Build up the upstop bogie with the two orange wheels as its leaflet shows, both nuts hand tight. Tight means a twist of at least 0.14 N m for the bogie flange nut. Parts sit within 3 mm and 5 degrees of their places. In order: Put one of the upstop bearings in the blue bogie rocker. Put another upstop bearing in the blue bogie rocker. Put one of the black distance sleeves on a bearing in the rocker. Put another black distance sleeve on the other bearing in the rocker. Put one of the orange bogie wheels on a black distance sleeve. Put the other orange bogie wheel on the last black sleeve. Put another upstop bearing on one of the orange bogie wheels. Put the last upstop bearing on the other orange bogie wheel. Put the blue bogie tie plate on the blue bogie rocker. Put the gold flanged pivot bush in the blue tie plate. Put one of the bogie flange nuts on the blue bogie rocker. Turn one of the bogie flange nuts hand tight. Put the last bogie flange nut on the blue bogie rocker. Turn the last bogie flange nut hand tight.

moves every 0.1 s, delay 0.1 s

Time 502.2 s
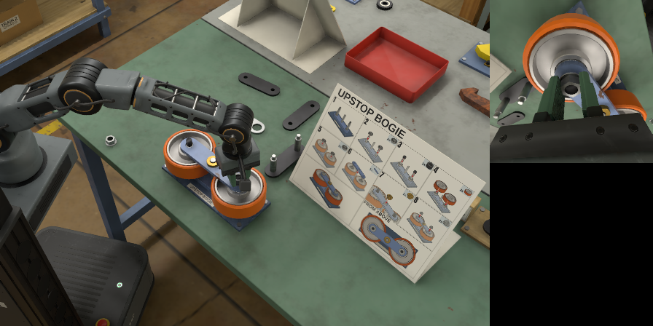C551 R492777469501600500400501492024e410712483

R500500500501553500500
R500500500501552500500
R500500500501552500500
R500500500501552500500
R500500500501552501500
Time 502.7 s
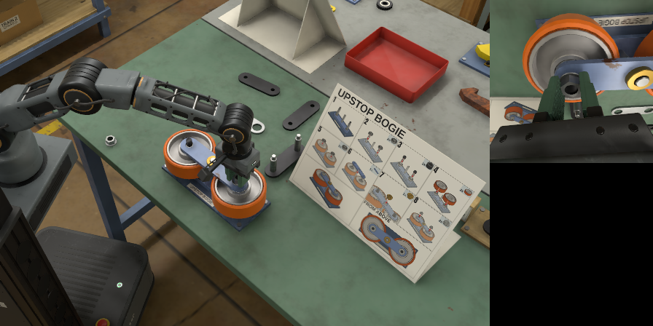C551 R493777469501600500440501580024e409712483

R500500500501552501500
R500500500501553500500
R500500500500553500500
R500500500500553500500
R500500500501552500500
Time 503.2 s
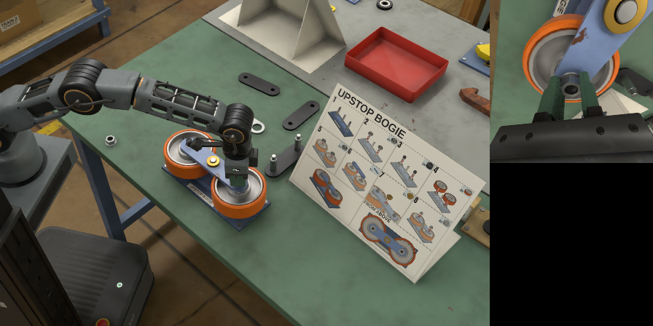C551 R493777469501600500536500593024e410712483

R500500500501552500500
R500500501501552500500
R500500501500553500500
R500500501500553500500
R500500501501552500500
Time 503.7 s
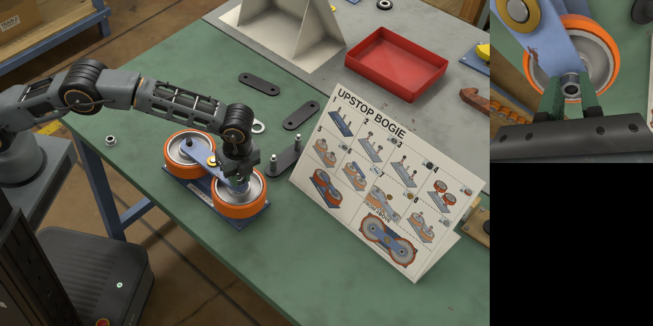C551 R492777469500600499598500520024e410713483

R500500500501552500500
R500500500501552500500
R500500500500553500500
R500500501500552500500
R500500501500553500500
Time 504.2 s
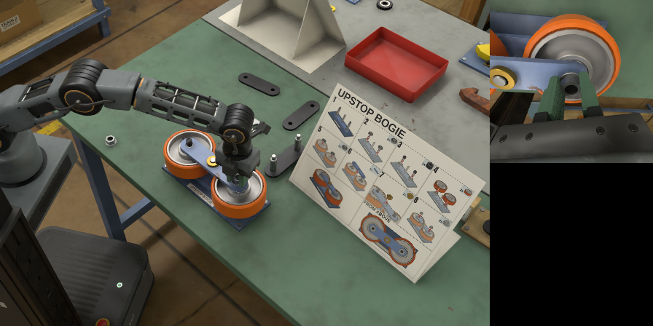C551 R492778469500600500576500435024e410713483

R500500501501553500500
R500500501501549500500
R500500500500530500500
R500500500500510500500
hold
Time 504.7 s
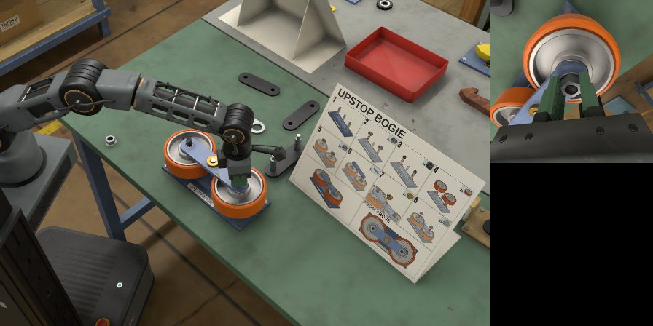C551 R492778469500600500510500400024e410713483

hold
R500500500500500500512
hold
hold
hold
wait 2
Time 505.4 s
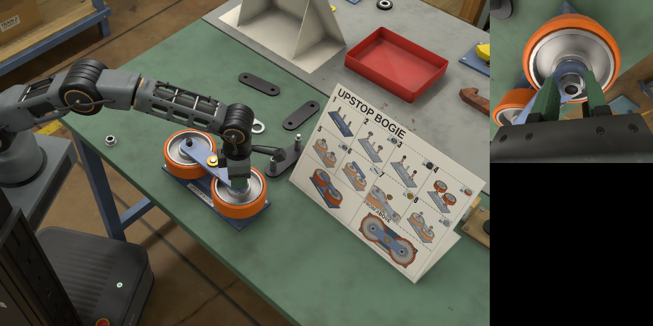C551 R492778469500600500509500400036e410713483

R500500500500488500500
R500500500500467500500
R500500500500452500500
R500500500500448500500
R500500500499447499500
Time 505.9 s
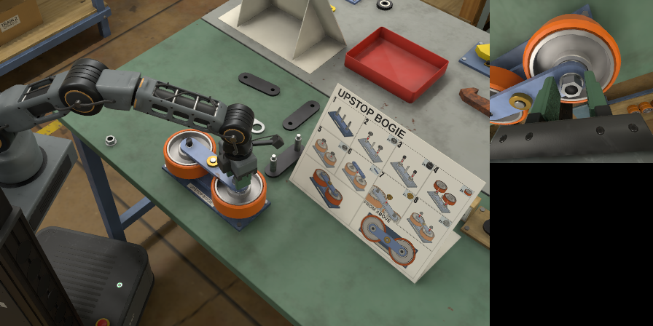C551 R492778469500600500567500425036e410713483

R500500500499448499500
R500499501500448500500
R500500500500448500500
R500500500500448500500
R500500500499447500500
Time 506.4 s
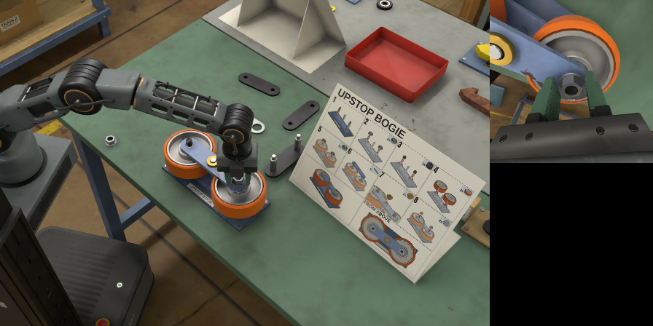C551 R493778469501600500597499526036e410713483

R500500500499447500500
R500500500500447500500
R500499500500447500500
R500500500499448500500
R500500500499448500500
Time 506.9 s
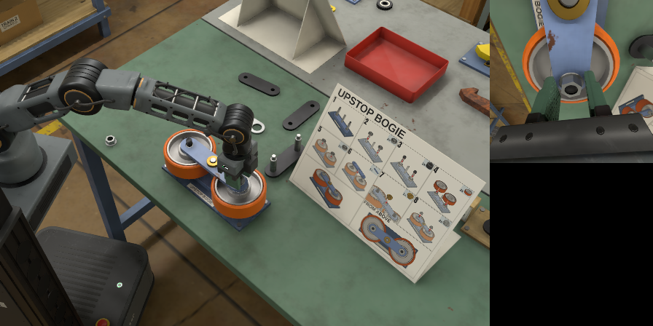C551 R493778469501600500529500596036e410713483

R500500500500447500500
R500500500500448500500
R500500500500448500500
R500500500499448500500
R500500500499447500500
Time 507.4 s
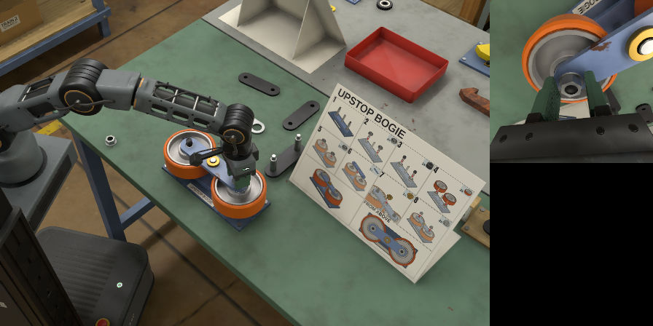C551 R493778469500600500435500576036e410713483

R499500501500447500500
R499500500500448500500
R500500500500448499500
R500500500500448500500
R500500500499448500500
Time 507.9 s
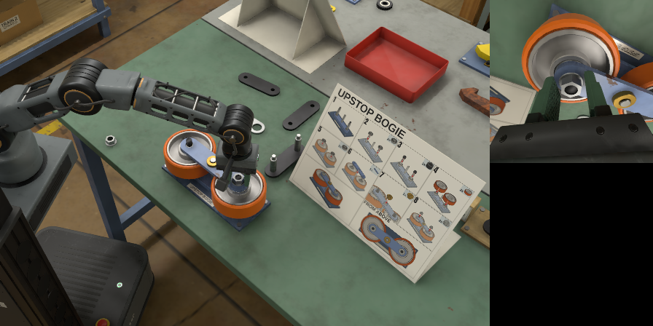C551 R492778470500600501400500496036e410713483

R500500500499447500500
R500499500500459500500
R500500500500482500500
R500500500500496500500
hold
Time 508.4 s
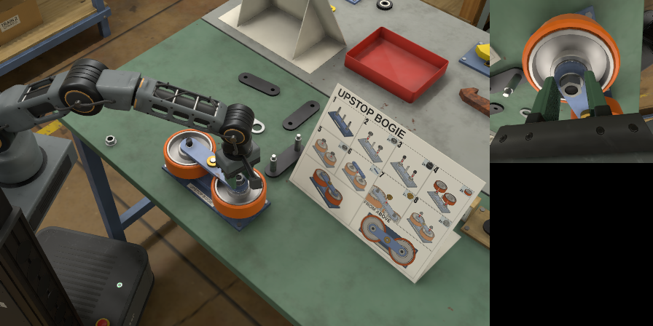C551 R492778469500600500418500442036e410713483

R500500500500500500485
hold
hold
hold
hold
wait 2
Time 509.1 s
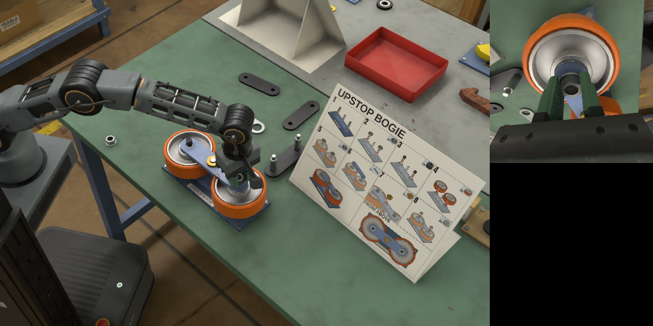C551 R492778469500600500419500442024e410713483

hold
R500500500500512499496
R500500500500534500500
R500500500501548500500
R500500500501551500500
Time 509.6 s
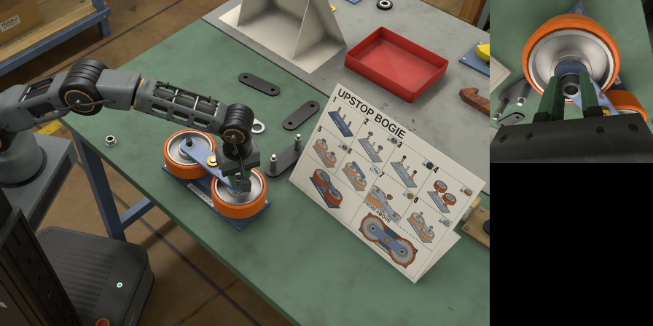C551 R492778469500600501400501492024e410713483

R500500500500552500500
R500500500500553500500
R500500500501553500500
R500500500501552500500
R500500500501552500500
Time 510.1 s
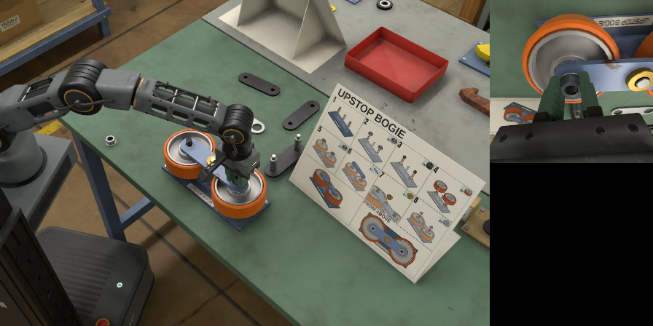C551 R493778469501600500440500580024e410712483

R500500500500552500500
R500500500500553501500
R500500500501552500500
R500500500501552500500
R500500500501553500500
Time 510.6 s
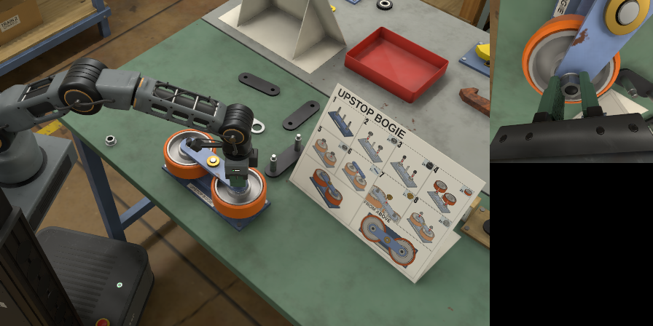C551 R493778469501600500526500597024e410713483

R500500500501552500500
R500500500501553500500
R500500500500552500500
R500500500500552500500
R500500500501553500500
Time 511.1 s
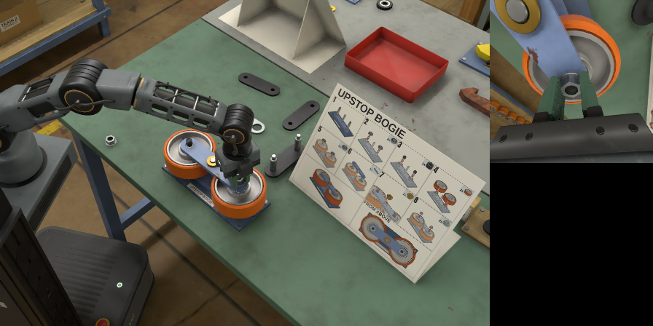C551 R492778469500600500598500520024e410713483

R500500501501552500500
R500500501500553500500
R500500500500552500500
R500500500501553500500
R500500500501553500500
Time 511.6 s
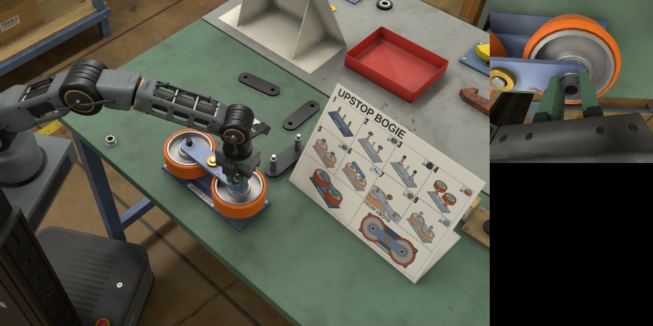C551 R492778469500600500569500427024e410713483

R500500500500552500500
R500500500500552500500
R500500500500540500500
R500500500500519500500
R500500500500505500500
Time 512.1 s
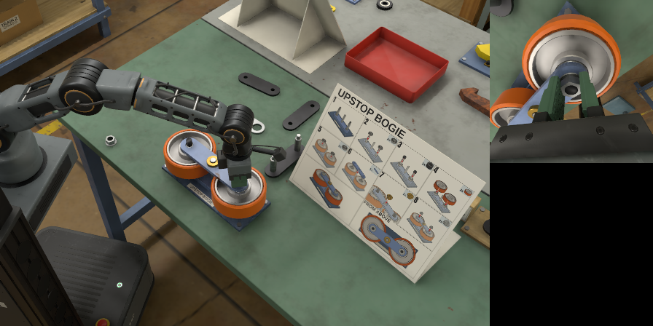C551 R492778469500600500510500400024e410713483

hold
hold
R500500500500500500512
hold
hold
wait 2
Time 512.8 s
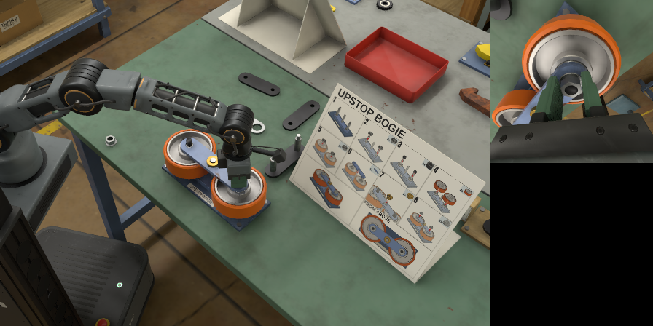C551 R492778469500600500509500400036e410713483

hold
R500500501500488500500
R500500501500468500500
R500499500500455500500
R500499499500451500500
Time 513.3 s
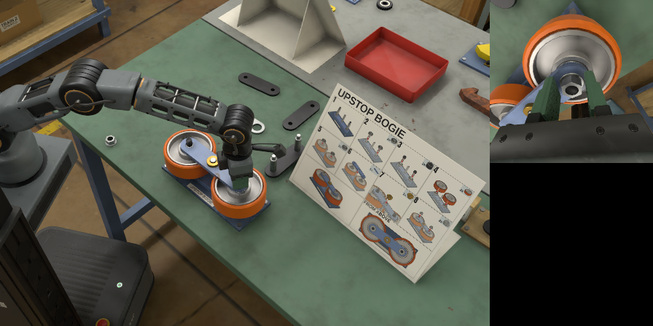C551 R493778470500600500549500413036e410713483

R500500500500451500500
R500500500500451500500
R500500500499450500500
R500500500499451500500
R500500501500451500500
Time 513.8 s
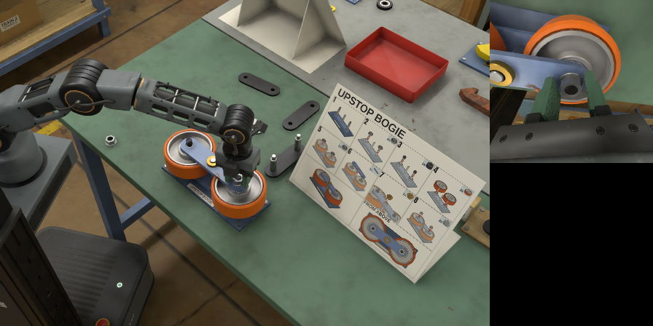C551 R493778469500600500598500479036e410713483

R500500500500450500500
R500500500500450500500
R500500500500450500500
R500500500500451500500
R500500500500451500500
